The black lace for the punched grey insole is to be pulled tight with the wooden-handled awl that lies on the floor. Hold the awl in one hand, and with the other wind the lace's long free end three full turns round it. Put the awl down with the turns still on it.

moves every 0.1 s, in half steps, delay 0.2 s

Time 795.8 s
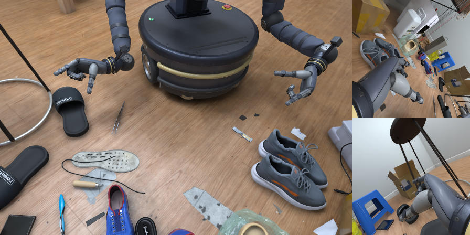C550 R421636400468514406412459524072t515488623i516605624m506543574r490540566l479539560e444595500 L598626394403519487481471594071t515512623i516396624m506456580r490461573l478462570e615621499

R500500490502496500500t500509501i499491501 L498496498500500498500t500491501i499509501
R503502473502488502500t500511501i500488501 L495492495497500496500t500487501i500512501e511496502
R504504456505480503500t500514500i500484496 L490486490495498493500t500486500i500515496e521494504
R504506446509476502500t500512495i500486490 L483480487494498489500t500488494i500511495e518494500
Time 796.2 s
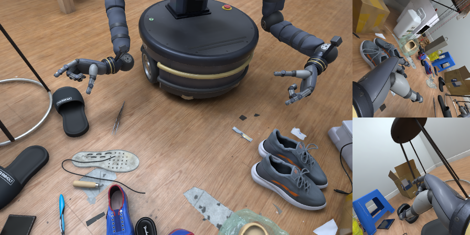C550 R421636399469515406412459523068t515490624i515602624m506543574r490540566l479539560e443595499 L598626394403520487481471594067t515510624i515398625m506457575r490460567l479461560e615621499

R507508440511472502500t500513487i501486483 L478472482491498485500t500494496i500506494
R511512433513468504500t501512484i501489487 L473468479490496482500t500495498i500502501
R513514430515466505500t501510487i501497492 L471466477488496480500t500490502i500510498m500500498r500500497l500500498
R511516431517466505500i500498498 L469464476488496480500t502499497i500500498m501500500r500500499l500501500
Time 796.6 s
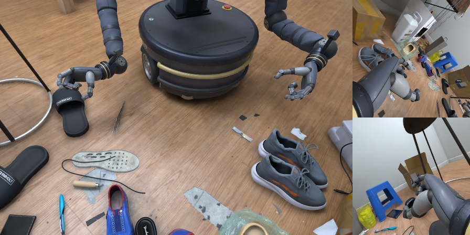C550 R423638386488520403410456502036t515510616i516579612m506543574r490540566l479539560e436594493 L594621390405528484477478595043t515493620i515414620m506457574r490460567l479461560e619620498

R511518433520468506500t499500500i500498499e455478446 L469462476488496480500t500501496m500500501
R512520435520470508500t500504500i501493499m500500498r500500498l500500498e458478441 L469462476488496480500t499504496r500500501l500500501
R510520437522470510500t500503499i500499500m501500500r500500499l501500500 L469464476488498480500
R507522442522472510500t501502499m500500501r501500500 L471464475488496480500
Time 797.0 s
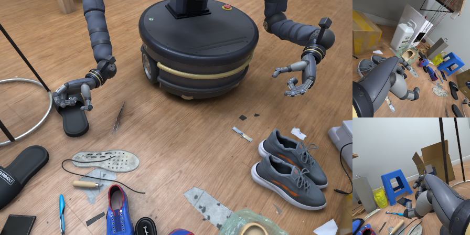C550 R427642371510533406415454475028t516517608i516575607m506543574r490540566l479539560e427590482 L588614385411541478472490596039t516490618i515415618m506457574r490460566l479461559e617620495

R505524444524474510500t500499499r500500501l500500501 L471464475488496480500e496498470
R502524447525476511500 L469464476488496480500e510492469
R500524449527476513500 L467464476488496480500e510490467
R497526452527476513500 L469464476488496480500e505490464
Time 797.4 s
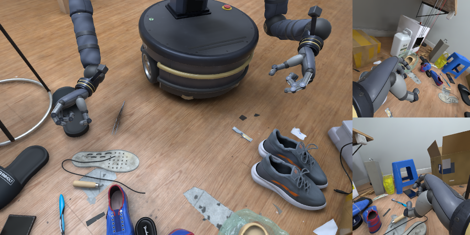C550 R429648359526549417426454450025t516519607i516575607m506543575r490540566l479539559e420586470 L581606379419551472469503595041t515491617i515414618m506457575r490460566l478461560e616620488

R493524454527478513500 L469462476488498480500e508488460
R490524457529480515500 L469464478488498480500e514484458
R486524460529480515500 L469464478488496480500e516480458
R484522460529482515500 L469464476488496480500e514478455
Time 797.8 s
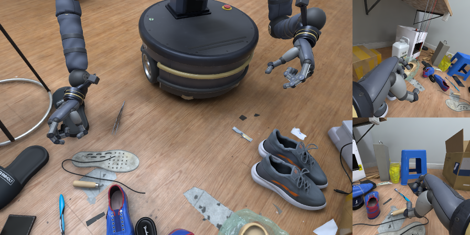C550 R429654349533567433441459430026t516519606i516575607m506543575r490540566l478539560e416580457 L575599373428560465469517594041t515491617i515414618m506457575r490460566l478461560e618618481

R483520465529482515500 L467464476488496480500e511476453
R481518467529480513500 L467466476488496480500e511474451
R484514472527482511500 L471470479490498482500e509474453
R491510477522486508500e501482455 L478474482491498485500e507478462
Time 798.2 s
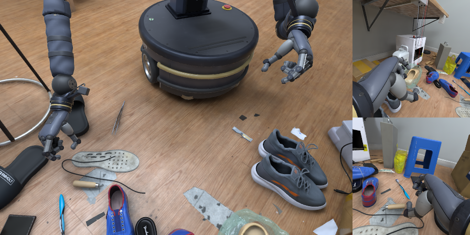C550 R425659342533583455456471415026t516518606i516575607m506543575r490540566l478539560e414575444 L568591368439567458470530591041t515491617i515414618m506457575r490460566l478461560e621613471

R496510480520486506500e502464436 L480476483491498487500e506480466
R497508482517486505500e505452424 L481480485494498489500e504480469
R499504486513486502500 L484482489494498489500e503480473
R498500490510488500500 L486484491494498491500e502484477
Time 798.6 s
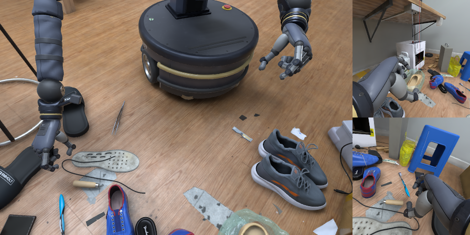C550 R424662338532591473468483407026t516518606i516575607m506543575r490540566l478539560e415570433 L564586363448571452472539588041t515491617i515414618m506457575r490460566l478461560e623608462

R498502492512488500500 L486486491494498491500
R502502491513488502500 L486486491496498491500
R514500487512482500500 L484482489494498491500
R524498485513476495500 L483480487494498489500
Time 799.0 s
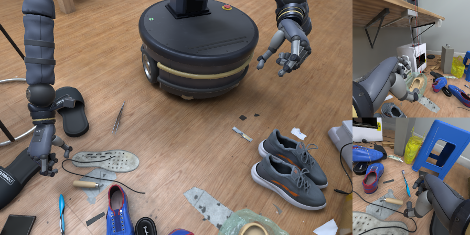C550 R424663335533593483477491403026t516518606i516575607m506543575r490540566l478539560e417563421 L561583361454572449474544586041t515491617i515414618m506457575r490460566l478461560e623605457

R524498487511478496500 L486486489494500491500
R521498492507484497500 L490488492497500494500
R513500495504492497500 L495494495497500496500
hold
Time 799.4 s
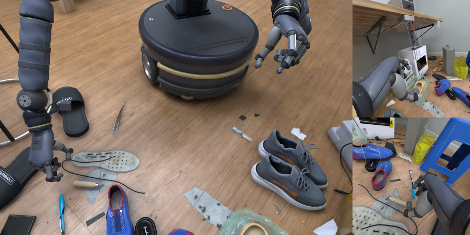C550 R428662333536593496492499400026t516518606i516575607m506543575r490540566l478539560e421562413 L558579358459573445476549584041t515491617i515414618m506457575r490460566l478461560e620603452

L500500500500500500500
R500498500 L500500502
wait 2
R500508500e500510500 L500508500e502506500
R500524500e500524500 L500524500e502522500
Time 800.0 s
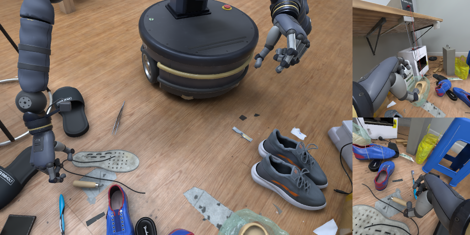C550 R429662333537593498494500400026t516518606i516575607m506543575r490540566l478539560e422562412 L557579358460574445477550583041t515491617i515414618m506457575r490460566l478461560e619602451

R500540500e500540500 L500540500e500538500
R500550500e502550500 L500550500e499546504
R500552500e504552499 L500552500e499546506
R502546502e502544500 L502544500e500542502
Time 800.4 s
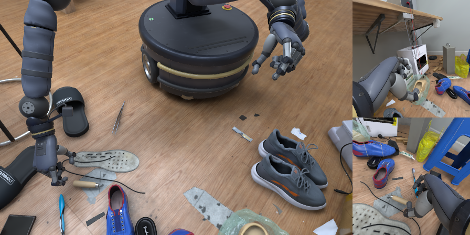C550 R429668333537593498494500400026t516518606i516575607m506543575r490540566l478539560e422567412 L557585358460574445477550583041t515491617i515414618m506457575r490460566l478461560e619607452

R500538500e500538500 L502540500e500540500
R498532498e498534500 L500534500e499538496
R500522500e494524503 L500524500e500530492
hold
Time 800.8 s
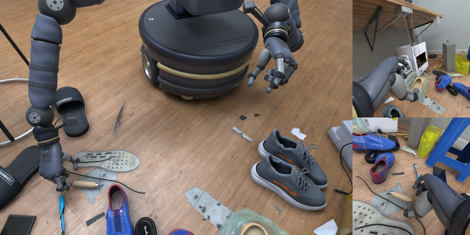C550 R429678333538593498494500400026t516518606i516575607m506543575r490540566l478539560e423577412 L557595358460573445477550583041t515491617i515414618m506457575r490460566l478461560e619616452

R500498500
hold
hold
hold
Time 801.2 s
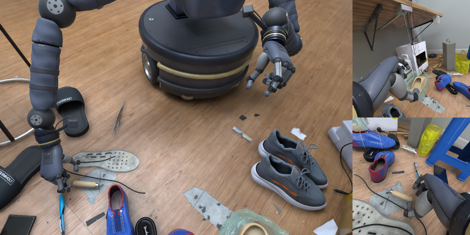C550 R429680333537593497494500400026t516518606i516575607m506543575r490540566l478539560e422580412 L557597358460573445477550583041t515491617i515414618m506457575r490460566l478461560e619620451

R500502500
R502506500
R502510502
R502512502500498500500
R502512502
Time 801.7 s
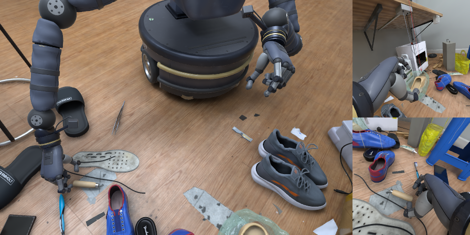C550 R429681333537593498494500400026t516518606i516575607m506543575r490540566l478539560e422581412 L557597358460574445477550583041t515491617i515414618m506457575r490460566l478461560e619620451

R504510499
R502510500
R502510500500498500500
R504512501
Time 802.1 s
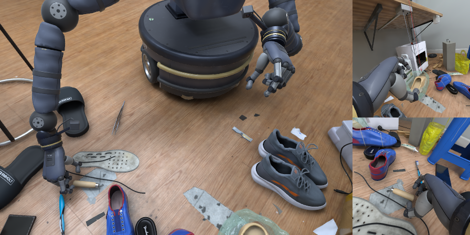C550 R429683333538593498495500400026t516518606i516575607m506543575r490540566l478539560e423583412 L557597358460574445477550583041t515491617i515414618m506457575r490460566l478461560e619620451

R504510501
R502510500
R500510498
R500510498
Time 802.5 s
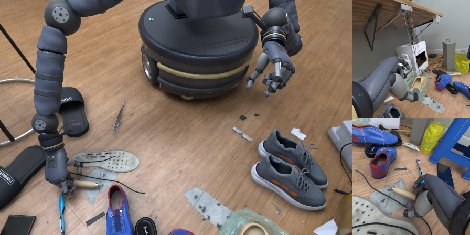C550 R430686333538593498496500400026t516518606i516575607m506543575r490540566l478539560e424585411 L557597358460574445477550583041t515491617i515414618m506457575r490460566l478461560e619620451

R500508498
R500508498
R500508498
R500508498
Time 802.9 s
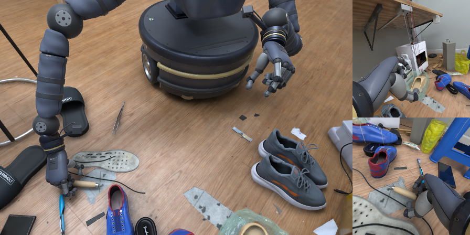C550 R430687333538593498496500400026t516518606i516575607m506543575r490540566l478539560e426587410 L557597358460574445477550583041t515491617i515414618m506457575r490460566l478461560e619620451

R500508498
R500508498
R500510498
R502510498
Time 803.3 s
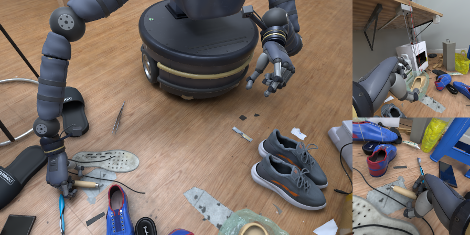C550 R430689332538593498496500400026t516518606i516575607m506543575r490540566l478539560e427589410 L557597358460574445477550583041t515491617i515414618m506457575r490460566l478461560e619620451

R504512497
R500498502
hold
R500496500
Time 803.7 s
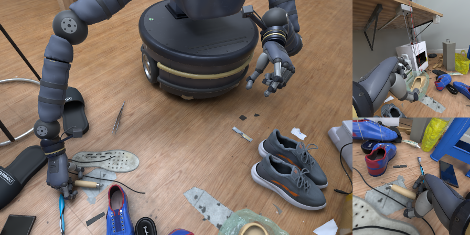C550 R430691332538593498496500400026t516518606i516575607m506543574r490540566l478539560e429592409 L557597358460573445477550583041t515491617i515414618m506457575r490460566l478461560e619620451

hold
hold
hold
Rt500505500i500495500
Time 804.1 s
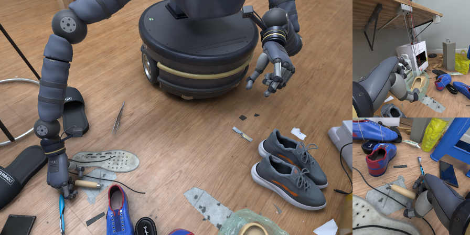C550 R430691332538593498496500400026t516518606i516575607m506543575r490540566l478539560e428591409 L557597358460574445477550583041t515491617i515414618m506457575r490460566l478461560e619620451

hold
hold
Ri501495500
hold
Ri501495500
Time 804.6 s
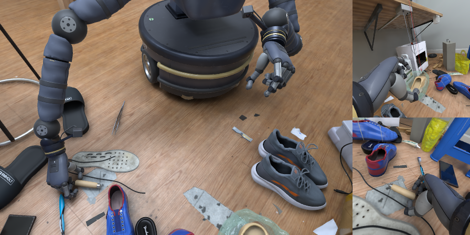C550 R430690332538593498496500400019t516523606i517570607m506543575r490540566l478539560e428591409 L557597358460574445477550583041t515491617i515414618m506457575r490460566l478461560e619620451

Rt501503500i500495500
Rt501504500
Rt501504500i500495500
Rt501504500i501495500
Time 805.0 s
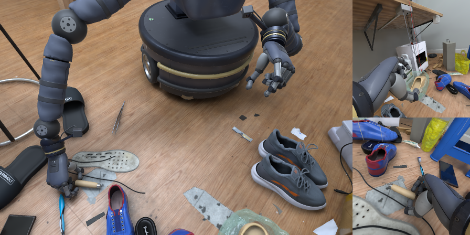C550 R430690332538593498496500400014t517525606i518564607m506543575r490540566l478539560e428591409 L557597358460574445477550583041t515491617i515414618m506457575r490460566l478461560e619620451

Rt500504500
R502500500t500500499i500499500
Rt500503498i500497498m500500498r500500499l501500499
R502502502t501506497i501493496m500500497r500500497l501500497
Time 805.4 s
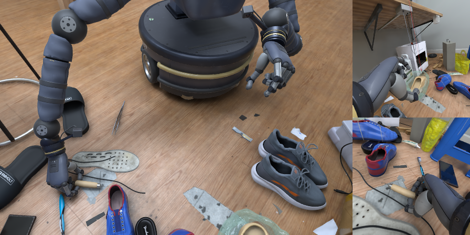C550 R430690332538593498496500400008t517529607i518561608m506543574r490540566l478539560e428591409 L557597358460573445477550583041t515491617i515414618m506457575r490460566l478461560e619620451

Rt501508497i502491495m500500497
R500502500m500500497r500500497
R500502500t500508497i502490495m500500497r500500497l501500498
Rm500500497l501501498
